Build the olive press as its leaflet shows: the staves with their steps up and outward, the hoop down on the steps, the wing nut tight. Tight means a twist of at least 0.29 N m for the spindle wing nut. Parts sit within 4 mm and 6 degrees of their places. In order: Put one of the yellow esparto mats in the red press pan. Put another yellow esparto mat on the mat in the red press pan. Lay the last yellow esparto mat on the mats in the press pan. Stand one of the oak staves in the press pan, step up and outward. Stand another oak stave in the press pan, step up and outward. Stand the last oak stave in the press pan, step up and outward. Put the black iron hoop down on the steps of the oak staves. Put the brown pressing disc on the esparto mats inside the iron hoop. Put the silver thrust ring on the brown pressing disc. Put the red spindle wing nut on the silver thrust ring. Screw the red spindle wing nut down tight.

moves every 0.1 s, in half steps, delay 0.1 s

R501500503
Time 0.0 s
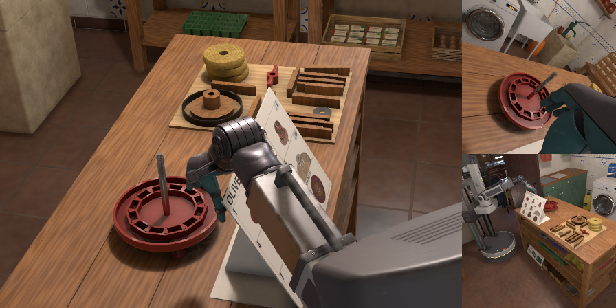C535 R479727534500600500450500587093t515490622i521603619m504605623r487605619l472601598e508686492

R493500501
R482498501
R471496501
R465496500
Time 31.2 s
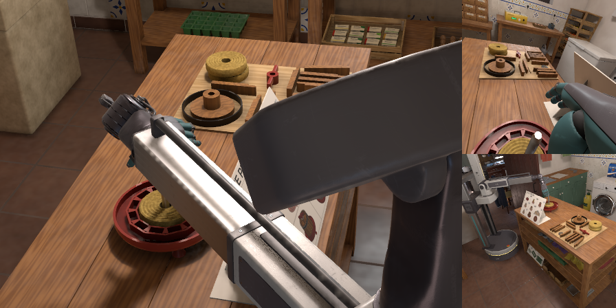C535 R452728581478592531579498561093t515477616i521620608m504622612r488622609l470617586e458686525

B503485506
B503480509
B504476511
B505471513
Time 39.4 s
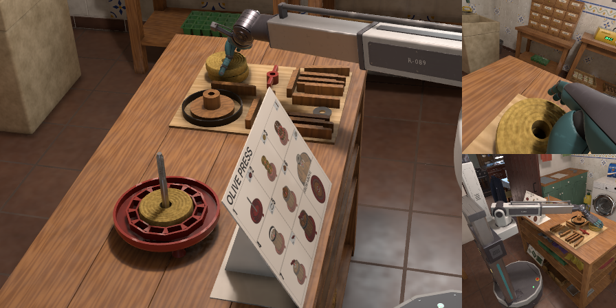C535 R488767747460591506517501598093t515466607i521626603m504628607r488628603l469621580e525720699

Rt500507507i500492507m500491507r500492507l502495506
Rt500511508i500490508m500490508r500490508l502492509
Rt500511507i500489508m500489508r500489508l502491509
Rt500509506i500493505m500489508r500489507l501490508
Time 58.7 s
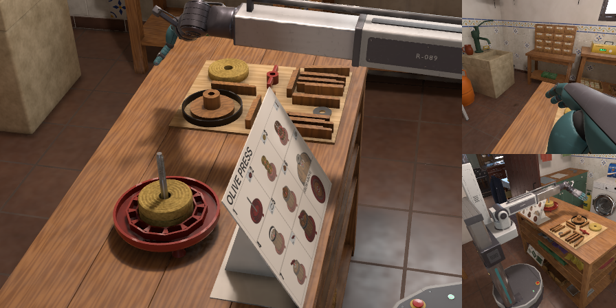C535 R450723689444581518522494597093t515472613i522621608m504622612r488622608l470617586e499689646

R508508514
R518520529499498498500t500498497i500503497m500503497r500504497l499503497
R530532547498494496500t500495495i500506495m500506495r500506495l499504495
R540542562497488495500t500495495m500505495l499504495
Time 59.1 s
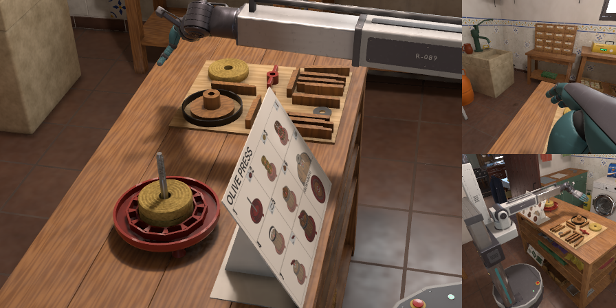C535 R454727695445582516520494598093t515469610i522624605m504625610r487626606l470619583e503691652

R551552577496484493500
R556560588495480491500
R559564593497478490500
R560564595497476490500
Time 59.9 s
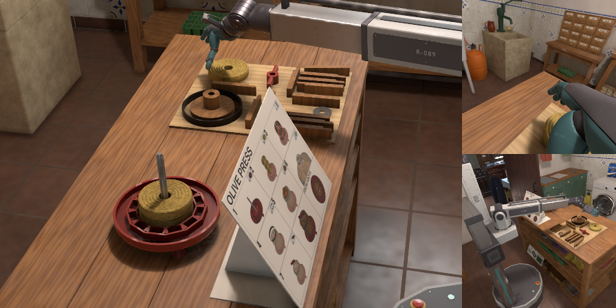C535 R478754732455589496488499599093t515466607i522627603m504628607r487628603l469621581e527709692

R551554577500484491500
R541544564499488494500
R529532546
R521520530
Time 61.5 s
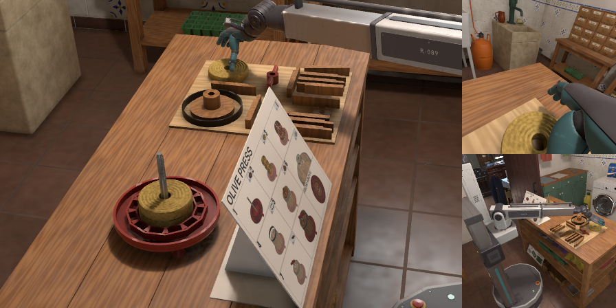C535 R488765747460591491478500598093t515466607i522627603m504628607r487628603l469621581e536718708

R501524502
R504534503
R506540503
R504534503
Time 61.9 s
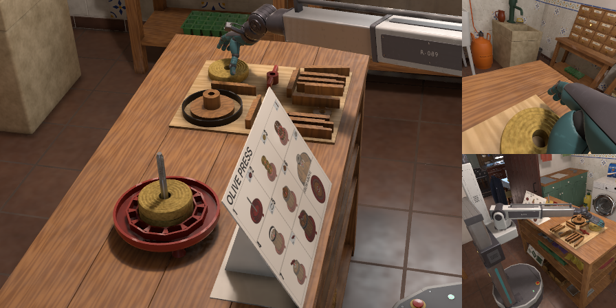C535 R489770747460591491478500598093t515466607i522627603m504628607r487628603l469621581e536723708

R503524501
R502514499
R500506500
hold
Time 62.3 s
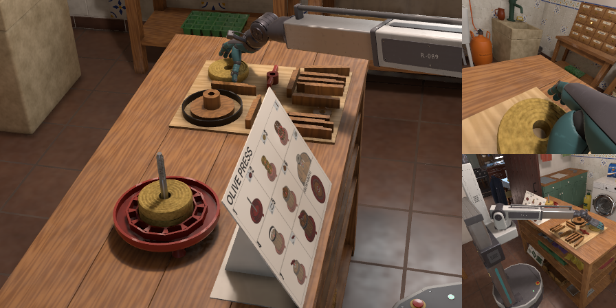C535 R490775747460591491478500598093t515466607i522627603m504628607r487628603l469621581e537726709

Rt500502501i500496502m500498501r500498502l501498502
Rt500506504i500493506m500495505r500494505l502496505
Rt500507507i500490508m500492507r500491507l502493508
Rt500511508i500489508m500490508r500490508l502492509
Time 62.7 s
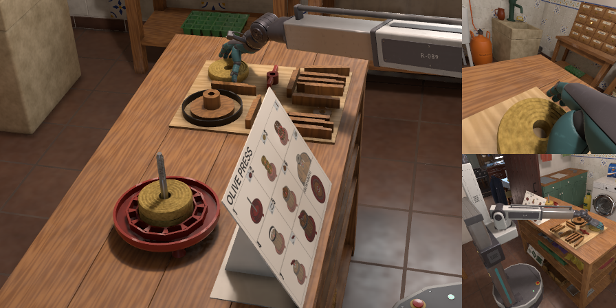C535 R489775748460591491478500598093t515471611i522620608m504623611r488623608l471617585e537726709

Rt500511507i500489508m500489508r500489508l501491509
Rt500509506i500499500m500489508r500489507l500490508
Rt499504504i499497501m500500499r500497501l500496503
Rt498507503i499494502m500500498r500496502
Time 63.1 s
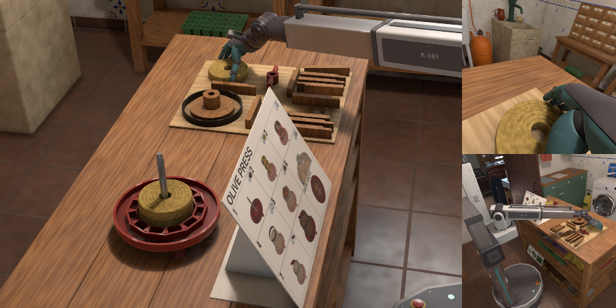C535 R490774748460591492478500598093t517477617i522615612m504615618r488615614l471606595e537726709

Rt497515504i499490504m500498498r500496502
Rt498517505i500489504m500495501r500496502
Ri500486505m500493503r500495502
R499500498t499518505i499486505m500492503r500494503l500497503
R498490496t499519505i499486506r500495502
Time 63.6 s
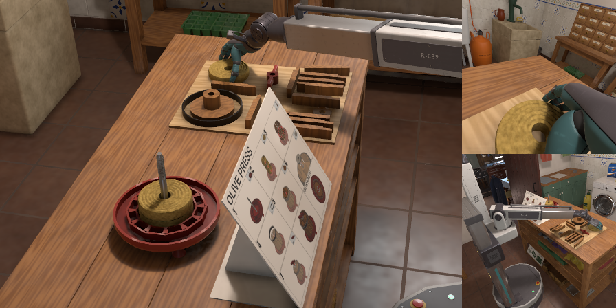C535 R489774748460591492479499598093t516481618i522612613m504614617r488615614l471607594e537726709

R493474492
R486454478
R479440461498504501500m501494502r501497501
R467430438500510500500
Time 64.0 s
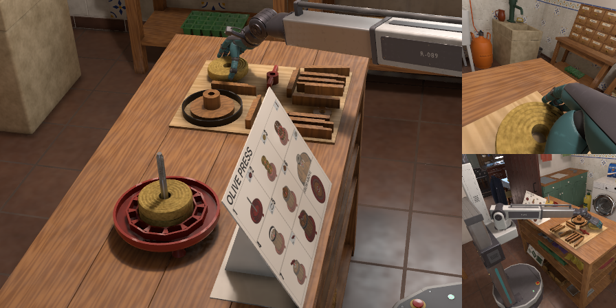C535 R488767744460591492479500598093t515481618i522611615m503613618r487614614l471604597e535718704

R455426420500514500500t499520505i499488504m501491504l500499501
R446424409500518500500t499518503i499497501m501485504r500496502l500497502
R444426405499520498500t499518503m502484505
R445426402499522498500t499519503m502483505r499495502l500497502
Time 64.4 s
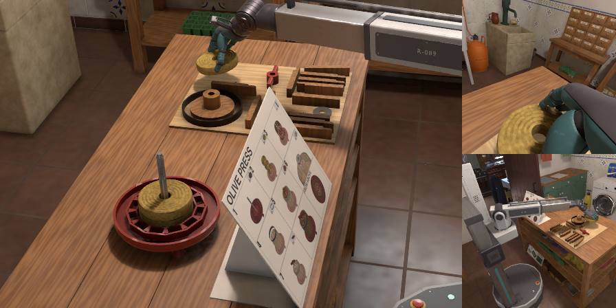C535 R478752727459591496490500600093t515485619i521600619m503615618r488615614l471602598e524705685

R445426402500522500500m502483504r500494502
R443426403500520500500
R443428403500520500500t496519503r500496502
R443428403500520500500
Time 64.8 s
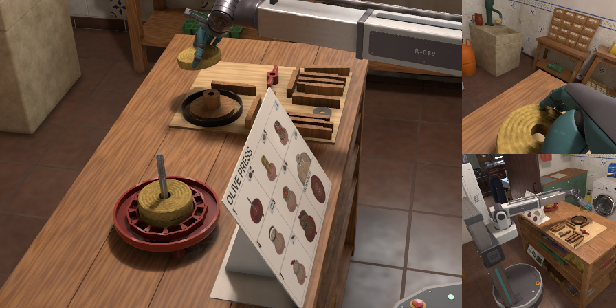C535 R467736707459591503507500600093t517485619i521600619m503615619r488614614l471600599e510691664

R445430407500520500500t495519503m503482504l500498501
R451438417499516498500t495518502i500501500r500494503
R458448432497510499500
R472462452t494518502r500493503l501500500
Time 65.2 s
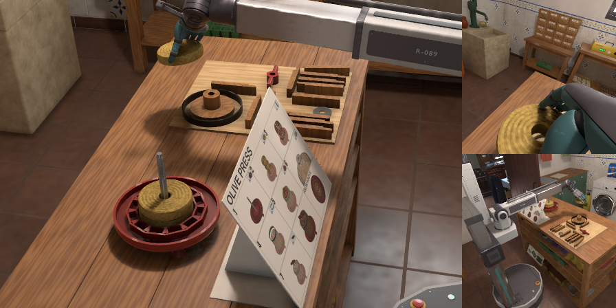C535 R457722688460591508520500598093t517486620i521601619m503615619r488614614l471600599e497680648

R481476469500502500500
R490488485m503481504r500492503
Rt494517502l501497501
Rl501496502
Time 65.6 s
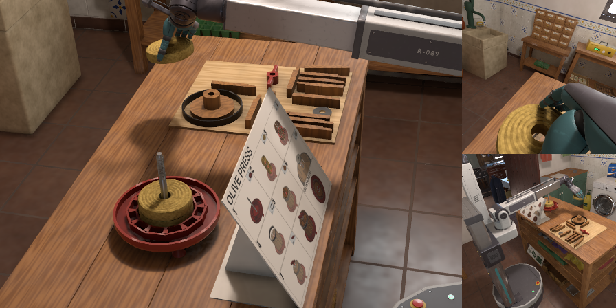C535 R453718682460591509522500598093t516486620i521601619m504615619r488614614l471600599e494677644

Ri500501500r499492503l500498501
Rr499493503l501500500
hold
R501500502t494517502l501499501
R502500504
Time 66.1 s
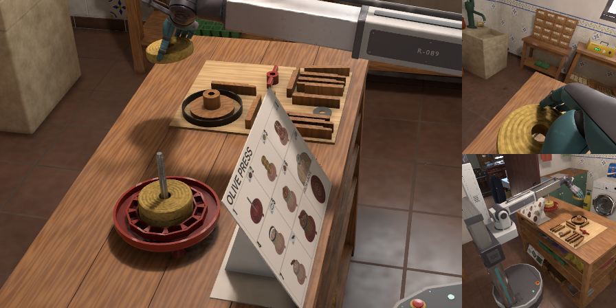C535 R453718682460591509521500598093t515486619i521602619m504615619r488614614l471600599e494677644

Rr499492503l500497502
Rl500494503
hold
hold
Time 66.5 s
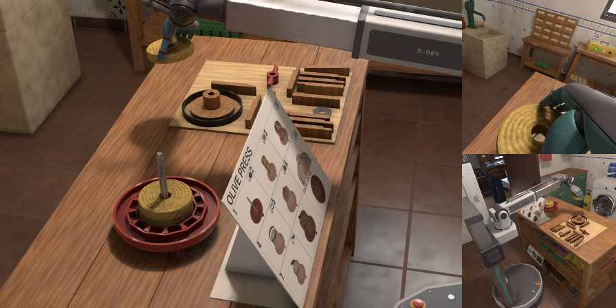C535 R453718682460591509521500598093t515485619i521602619m504614619r487613615l470598600e495677644

hold
B499503499
Rt493517502r500494503l502497502 B499507497
B498512495
B498515494
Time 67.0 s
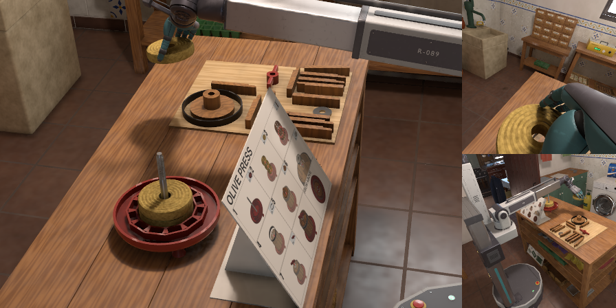C535 R454718682460591509522500598093t515485619i521602619m504614619r487614615l471599600e495677643

Rr499491504 B497519493
B496523491
B496527489
Rr499490504l502497501 B496530488
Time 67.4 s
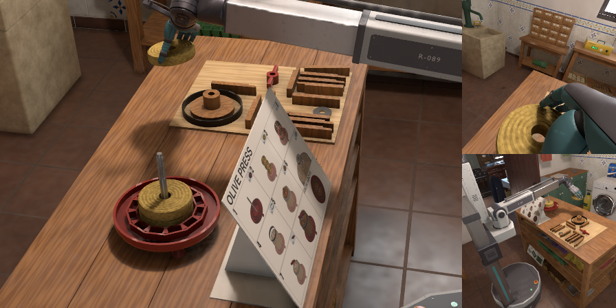C535 R455718678460591510524500597093t515485619i521602619m504614619r487613615l471598600e495677637

B495533486
B494537485
B494541484
B494544482
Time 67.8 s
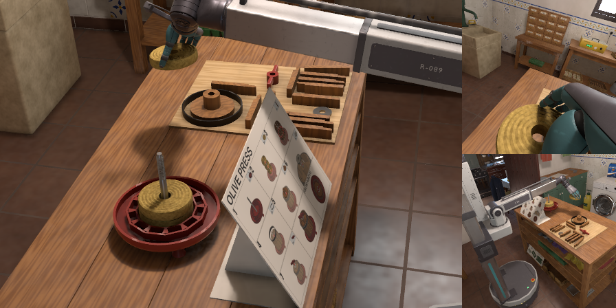C535 R457718672461591511528500596093t515485619i521602619m504614620r487613615l471598600e495677629

B493546481
B492549480
B492552479
B492555478
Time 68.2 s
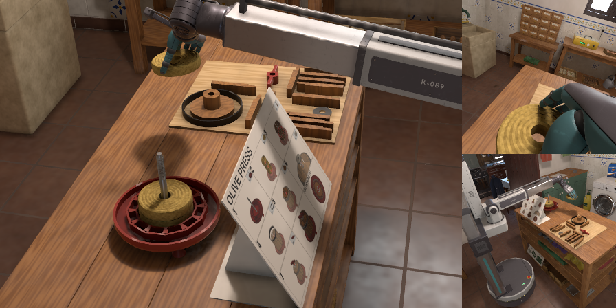C535 R459718664462591514534500594093t515485619i521602619m504614620r487613615l471598600e494677618

B492557477
B492559476
B491560475
Rt494517502m503481504r500490504 B491562475
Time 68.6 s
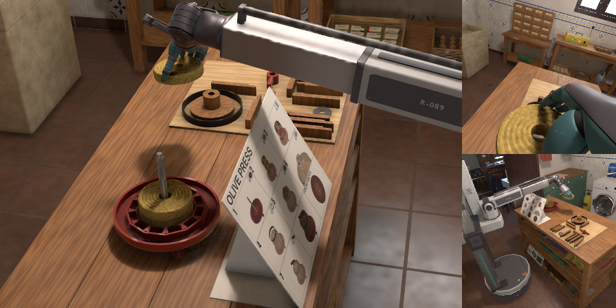C535 R460718653463591516540500592093t515485619i521602619m504614620r487613615l471598600e493677605

B491564474
B491566473
B491566473
B491567473
